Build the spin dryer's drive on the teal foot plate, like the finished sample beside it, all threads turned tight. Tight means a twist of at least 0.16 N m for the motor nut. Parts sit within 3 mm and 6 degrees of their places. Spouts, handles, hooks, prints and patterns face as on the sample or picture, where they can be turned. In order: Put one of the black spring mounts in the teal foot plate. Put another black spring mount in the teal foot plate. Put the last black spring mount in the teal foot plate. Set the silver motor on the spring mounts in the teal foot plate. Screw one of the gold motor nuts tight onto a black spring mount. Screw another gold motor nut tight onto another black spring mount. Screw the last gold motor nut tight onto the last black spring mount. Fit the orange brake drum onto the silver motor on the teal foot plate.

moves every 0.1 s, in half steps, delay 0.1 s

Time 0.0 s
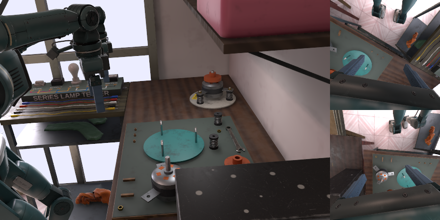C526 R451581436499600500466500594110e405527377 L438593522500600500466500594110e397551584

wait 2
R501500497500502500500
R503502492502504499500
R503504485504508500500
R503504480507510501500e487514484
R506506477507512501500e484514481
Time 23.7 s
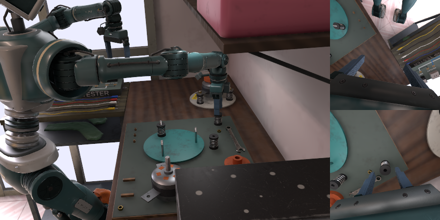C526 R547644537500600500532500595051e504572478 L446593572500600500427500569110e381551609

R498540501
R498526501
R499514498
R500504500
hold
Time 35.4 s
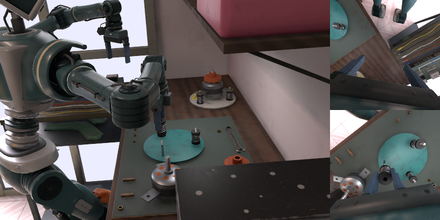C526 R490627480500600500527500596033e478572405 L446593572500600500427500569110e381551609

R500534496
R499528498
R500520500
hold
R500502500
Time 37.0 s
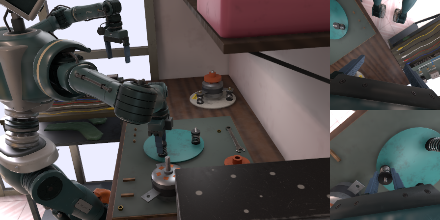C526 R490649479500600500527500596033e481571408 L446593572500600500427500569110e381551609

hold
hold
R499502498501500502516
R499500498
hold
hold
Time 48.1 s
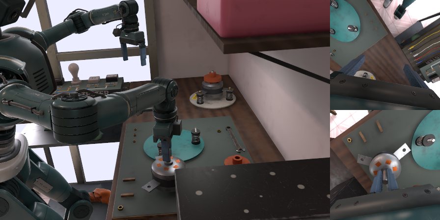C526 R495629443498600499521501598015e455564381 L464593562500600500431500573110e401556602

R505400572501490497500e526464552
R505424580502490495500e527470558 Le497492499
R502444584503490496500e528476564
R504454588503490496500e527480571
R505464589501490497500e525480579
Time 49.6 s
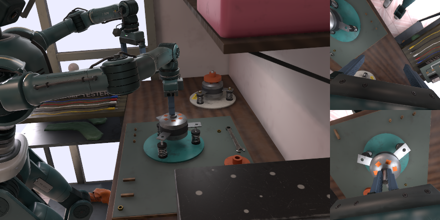C526 R500622497499600499497501600015e470561429 L464593562500600500431500573110e401555602

Re499488498
Re499488498
Re499486498
Re499488498
Re499486503
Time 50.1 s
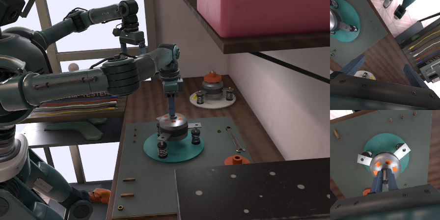C526 R500622497499600500496500600015e471561428 L464593562500600500431500573110e401555602

hold
hold
hold
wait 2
R499468503
R497464504
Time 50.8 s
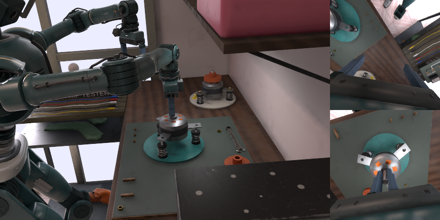C526 R500622497499600499496501600015e470561429 L464593562500600500431500573110e401555602

R497462504
R496464505
hold
hold
hold
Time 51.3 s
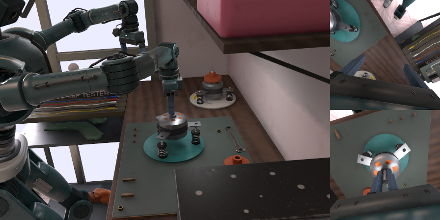C526 R499621497499600499496501600015e470560429 L463593562500600500431500573110e401555602

R496476505
R492482506
R492486506
R493486504
R496486502499502498500
R498486501
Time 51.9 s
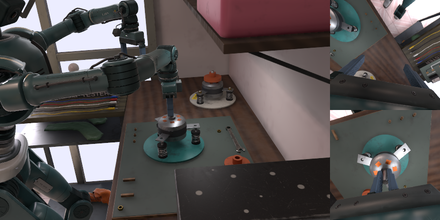C526 R498624498499600500496500600015e471562429 L463593562500600500431500573110e401555602

R498492501
R498498501
R496502502e499496503
R496508502e499498503
Re499500503 L498500501
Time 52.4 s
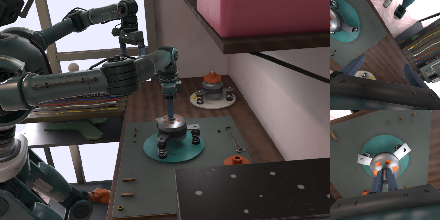C526 R498624498499600500497500600015e471562429 L463593561500600500431500573110e401555602

hold
hold
hold
R496498502
R498486501
R498478501
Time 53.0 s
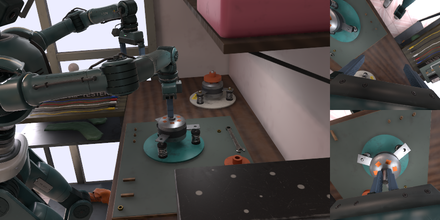C526 R498624498499600500497500600015e471562429 L463593562500600500431500573110e401555602

R499470498
R499468498
hold
R499470503
hold
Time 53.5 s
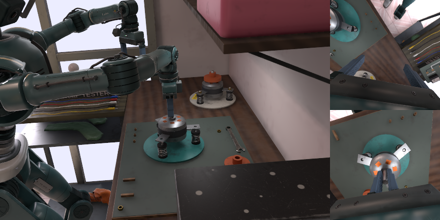C526 R498624498499600499497501600015e470561429 L463593562500600500431500573110e401555602

hold
hold
R501472502
R501474502
R499476503
R496480502
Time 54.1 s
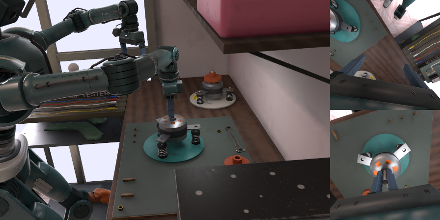C526 R499624498499600499497501600015e470561430 L463593562500600500431500573110e401555602

R498484501
R498488501
R499488503
R499486503
R498482501
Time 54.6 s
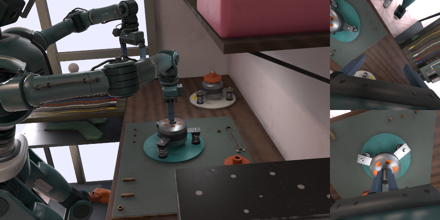C526 R499628498499600499497501600015e471563430 L463593562500600500431500573110e401555602

R498480501
R498480501
R498480501
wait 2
R498494501500500500522
R498490501
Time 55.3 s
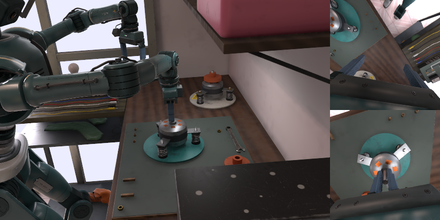C526 R499628498499600500497500600015e471564429 L463593562500600500431500573110e401555602

hold
hold
hold
hold
hold
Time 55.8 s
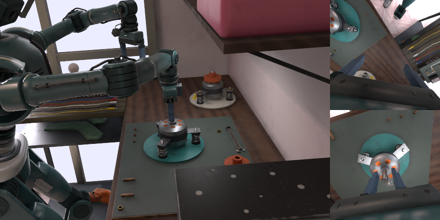C526 R499627498499600500497500600037e471563429 L463593562500600500431501573110e401555602

hold
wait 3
R502504499
R501508497
hold
hold
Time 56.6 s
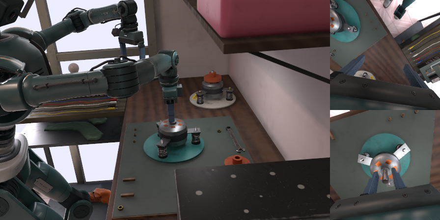C526 R499628498499600500497500600037e471564429 L463593562501600500431501573110e401555602

hold
R501486502500498500500
R500468500
R498442496499498498500
R495426485499496498497
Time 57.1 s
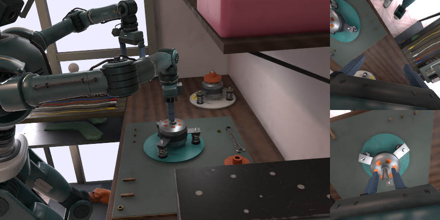C526 R499625498499600500496500600037e471562429 L463593562501600500431501573110e401555602

R481438458500494500500
R466466430500494500497e491474421
R460504417500494500500e488490410
R458534414501494502500
R458550414501494502500
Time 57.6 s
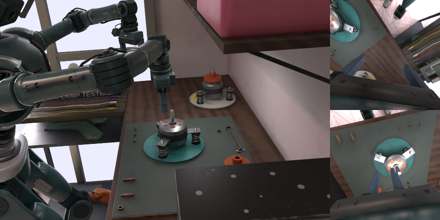C526 R492614484501600500491500600031e468555413 L463593562501600500431501573110e401555602

R459552415501496502497
R459550415498496501500
R459550415498496501500
R456550414501496502500
R458550414501494502500
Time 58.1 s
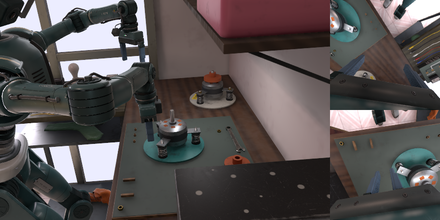C526 R481628461501600500486500599028e460562389 L463593562501600500431501573110e401555602

R459550415498494501500
R459550415498496501500
R459550415500496500500
R459548415500496500500
R462546421500496500500
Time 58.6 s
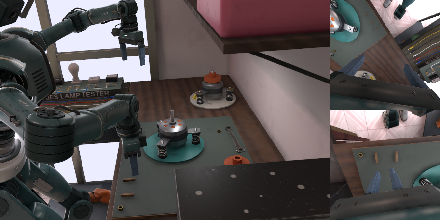C526 R469642437501600500482500598028e443569368 L463593562501600500431501573110e401555602

R466542430498496501500
R476530449498496501500
R485518470
R493508486
hold
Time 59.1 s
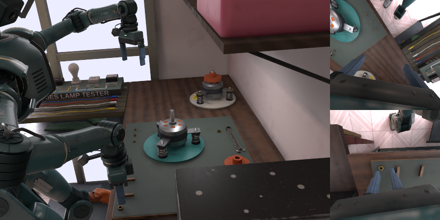C526 R461652421500600500478500598028e427571358 L463593562501600500431501573110e401555602

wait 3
R500500500
hold
R498500496
R496500493
R495500491
R495500491
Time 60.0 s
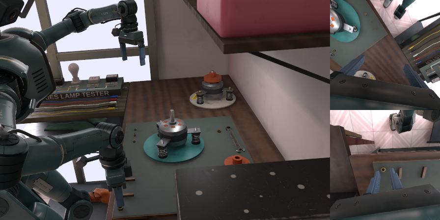C526 R460652419500600500478500598028e426571358 L463593562501600500431501573110e401555602

hold
hold
hold
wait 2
R500502500
R500506500
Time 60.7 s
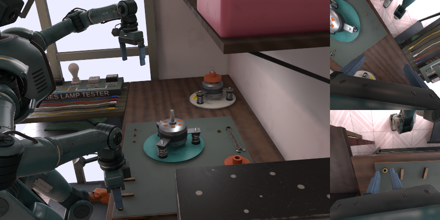C526 R460652418500600500478500598028e425571357 L463593562501600500431501573110e401555602

R500510500500500500497
R500510500
R497510499
R498510501
R500510500
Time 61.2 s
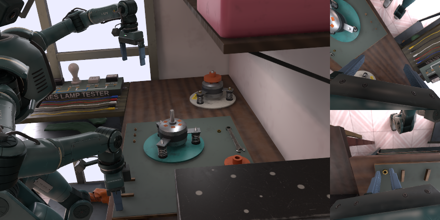C526 R459655418500600500479500598025e425571357 L463593562501600500431501573110e401555602

R500510500
R500510500
R500512500
R500512500
R500510500
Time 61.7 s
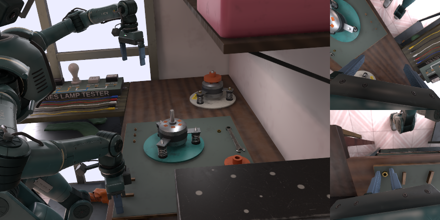C526 R459658418500600500479500598025e427572358 L463593562501600500431501573110e401555602

R500506500
R500500500
hold
hold
hold
hold
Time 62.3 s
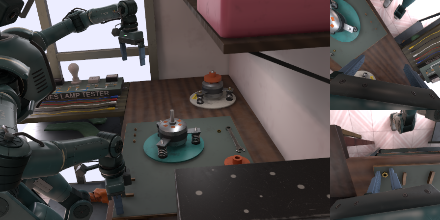C526 R459658418500600500479500598025e427572358 L463593562501600500431501573110e401555602

hold
R504500500500500500497
R506498499500498500483
hold
hold
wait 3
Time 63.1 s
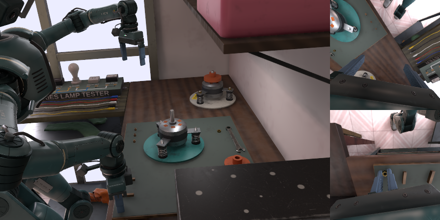C526 R460658418500600500478500597013e427572358 L463593562501600500431501573110e401555602

R506496512500496500500
R514490527500490500500
R524480546500480500500
R532470567500472500500
R536466580500468500500
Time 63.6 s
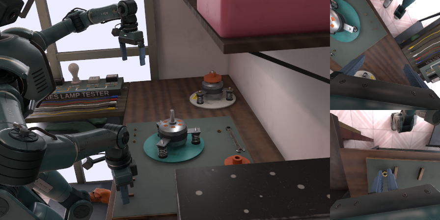C526 R464654426500600500467500594013e433572361 L463593562501600500431501573110e401555602

R539464586500466500500
R540462587500464500500
R541460589500464500500e568482571
R540460587500464500500
R540460587502464499500
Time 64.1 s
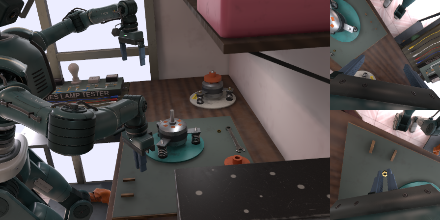C526 R475644450500600500437500578013e453570378 L463593562501600500431500573110e401555602

R540460587502464499500
R540462587499464498500
R537462582499466498500
R535466572500470500500
R526480552500480500500
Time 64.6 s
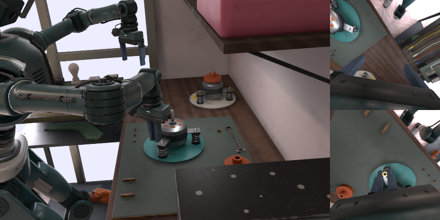C526 R486633473500600500415500552013e466566400 L463593562501600500431500573110e401555602

R515494533502488499500
R505500515502494499500
R502500504
hold
hold
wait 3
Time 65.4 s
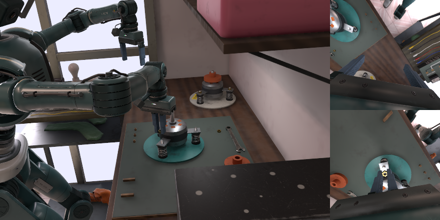C526 R489631479500600501411500545013e468565408 L463593562501600500431501573110e401555602

R503514496498500501500
R504528494
R503532496
R502526499
R500518500
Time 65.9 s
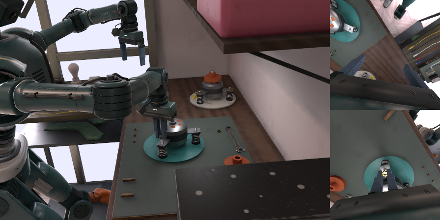C526 R490636479499600500411499545013e468567408 L463593562501600500431501573110e401555602

R500514500
R500512500
R500510500
R499508498
hold
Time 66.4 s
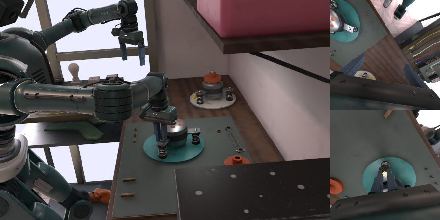C526 R490640479500600500411500545013e468569409 L463593562501600500431501573110e401555602

hold
hold
R499500498500514500500
R499502498500536500500e501494502
R497502499500566500500
R497500499500592500500
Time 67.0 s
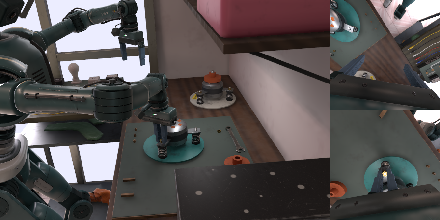C526 R490640479500600501417500556013e468569409 L463593562500600500431501573110e401555602

R497500499500604500500
R497500499500608500500
R498500501500608500500e501496502
R498500501502608499500
R498500501502608499500
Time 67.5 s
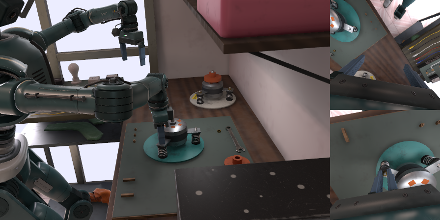C526 R490640479500600500498500600013e469569409 L463593562500600500431500573110e401555602

R498500501502606499500
R498500501502606499500e501496502
R498500501502606499500
R498500501504608498500
R500500500504608498500
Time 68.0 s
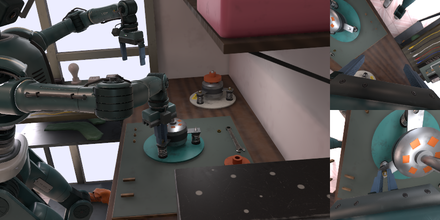C526 R490640479500600499584501554013e469569410 L463593562501600500431501573110e401555602

R500500500502606499500
R500500500502606499500
R500500500502608499500e501494497
R500500500501608497500
R500500500501606497500
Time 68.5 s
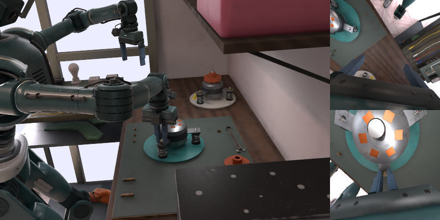C526 R490641479499600500590501456013e469569410 L463593562500600500431500573110e401555602

R500500500501606497500
R500500500501606497500
R500500500501606497500
R499500498501606497500e500498500
R499500498501606497500
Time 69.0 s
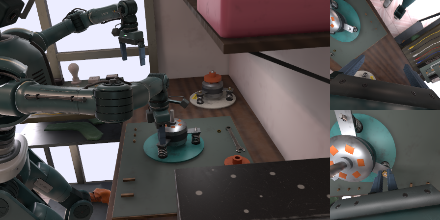C526 R490641479499600500510500400013e469570409 L463593562501600500431501573110e401555602

R499500498501606497500
R499500498501608497500
R499500498502608499500e499496498 Le500502500
R499500498502606499500
R499500498502606499500
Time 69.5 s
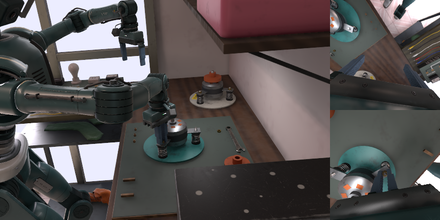C526 R490641479499600500420499440013e468570409 L463593562500600500431501573110e401555602

R499500498502600499500
R499500498501562497500
hold
hold
R499500498500500500500
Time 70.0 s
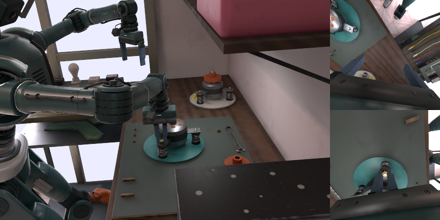C526 R490641479500600500400500504013e468570409 L463593562500600500431501573110e401555602

hold
hold
R499498498500486500510
R499496498500466500509
R500496500500434500500
R501498502500406500500e501492502
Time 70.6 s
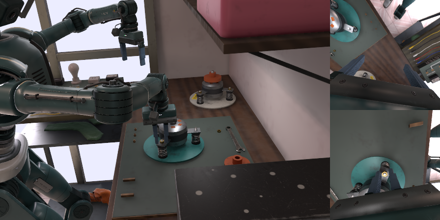C526 R490640479500600500401500485022e468570408 L463593562501600500431501573110e401555602

R501500502499394498500
R502498499499392498500
R499500498498392501500
R500502500498390501500
R501502502498390501500
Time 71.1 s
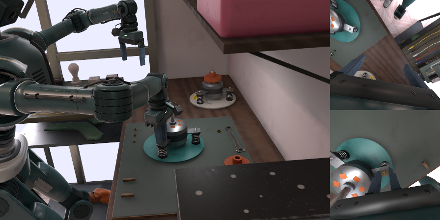C526 R490640479500600500460500408022e468570409 L463593562501600500431501573110e401555602

R500500500500392500500
R500498500500392500500e501494502
R500500500500390500500
R500500500498390501500
R499500498497392499500
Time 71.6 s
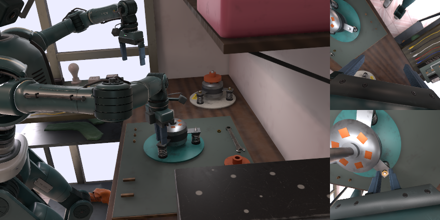C526 R490640479500600500559500420022e468569409 L463593562501600500431501573110e401555602

R500500500500392500500
R500500500500390500500
R500500500500390500500
R500500500498392501500e501494502
R500500500498392501500
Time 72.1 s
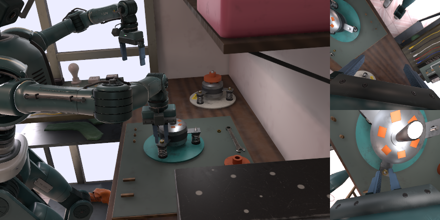C526 R490640479500600500599500511022e468570408 L463593562501600500431501573110e401555602

R500500500500392500500
R500500500500392500500
R500500500498390501500
R500500500497390499500
R500500500500392500500
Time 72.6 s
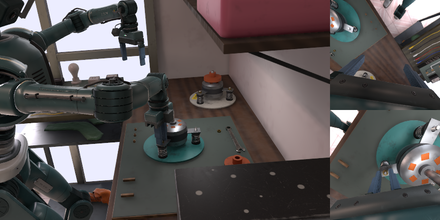C526 R490640479500600500541500591022e468570409 L463593562501600500431501573110e401555602

R500500500498392501500e501494502
R500500500498396501500
R500500500500424500500
R502500499500462500486
R502500499500508500500
